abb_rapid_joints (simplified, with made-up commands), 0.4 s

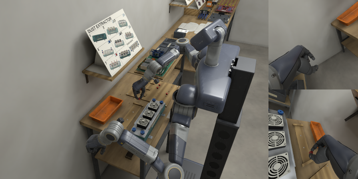R joints 44 88 -100 111 65 -49 32, 448 -57 106, 0 0 -100, 71 71 0, 2, tips 15 34 124, 16 56 125, 7 45 62, -10 42 56, -22 41 51. L joints 93 59 -61 101 65 -84 -7, 418 465 153, -1 0 -100, -100 1 1, 11, tips 15 -29 125, 15 -65 126, 7 -44 74, -10 -40 66, -21 -39 60. Torso joints 552. Base. Camera -69 1030 1064, 36 -72 -59, -90 -45 -1
T_ROB_R: MoveAbsJ [43.5,87.5,-100.0,111.1,65.3,-48.5,31.5], v10, fine, tool0;
T_ROB_R: g_MoveTo 2.0;
T_ROB_R: Set_thumb [14.9,33.6,124.1];
T_ROB_R: Set_index [16.1,56.3,125.1];
T_ROB_R: Set_middle [6.8,44.9,62.4];
T_ROB_R: Set_ring [-9.9,42.4,56.1];
T_ROB_R: Set_little [-21.7,41.4,51.1];
T_ROB_L: MoveAbsJ [92.9,59.0,-61.3,101.1,65.4,-83.8,-7.5], v10, fine, tool0;
T_ROB_L: g_MoveTo 10.7;
T_ROB_L: Set_thumb [15.5,-28.8,124.6];
T_ROB_L: Set_index [15.3,-65.3,125.9];
T_ROB_L: Set_middle [6.6,-43.6,73.8];
T_ROB_L: Set_ring [-10.0,-40.0,66.1];
T_ROB_L: Set_little [-21.4,-38.9,59.5];
Set_torso [552.5];
Set_base [0.0,0.0,0.0];

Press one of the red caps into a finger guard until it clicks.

T_ROB_R: MoveAbsJ [27.1,86.7,-96.3,114.8,55.9,-60.2,51.9], v300, fine, tool0;
T_ROB_R: g_MoveTo 0.0;
T_ROB_R: Set_thumb [15.9,45.3,120.3];
T_ROB_R: Set_index [18.0,45.9,121.3];
T_ROB_R: Set_middle [6.8,45.0,62.3];
T_ROB_R: Set_ring [-10.0,42.7,56.0];
T_ROB_R: Set_little [-21.4,41.4,51.0];
T_ROB_L: MoveAbsJ [92.8,59.1,-61.2,101.1,65.5,-83.9,-7.4], v10, fine, tool0;
T_ROB_L: g_MoveTo 10.2;
T_ROB_L: Set_thumb [16.0,-28.9,124.4];
T_ROB_L: Set_index [15.2,-65.2,125.8];
T_ROB_L: Set_middle [6.5,-43.8,74.0];
T_ROB_L: Set_ring [-10.1,-39.9,66.1];
T_ROB_L: Set_little [-20.7,-39.1,59.6];
Set_base [0.0,0.1,0.0];
